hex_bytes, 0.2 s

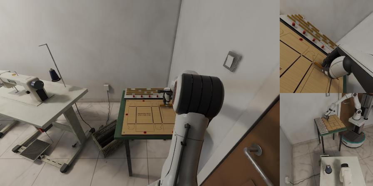R 217 623 711, 3 100 -2, -1 2 100, 0, tips 21 58 176, 34 76 178, 9 76 178, -14 61 79, -31 60 72. Base. Head -23 36. Camera 1473, 0 59 81, 100 0 0

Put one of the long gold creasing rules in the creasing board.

80080E8277FF8517F2FFF800800800800800800800800800800800800800800800800800800800800
